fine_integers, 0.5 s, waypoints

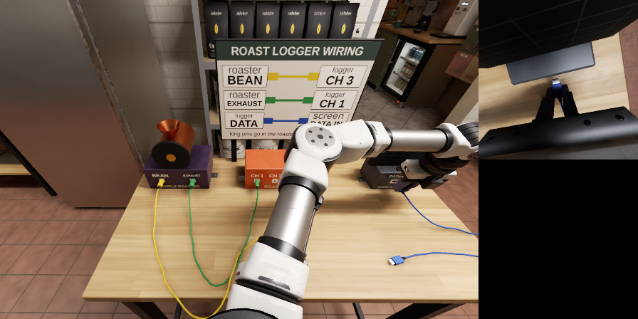R 698 -478 50, 26 1 -97, 3 -100 0, 16. Base. Camera 255 3 527, 76 3 -65, 4 -100 0
69757,-47808,5044,-31110,-396,-4134,1589,0,0,0

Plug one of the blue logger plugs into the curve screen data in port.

71354,-47773,5034,-31112,-406,-4146,0,-3,0,0
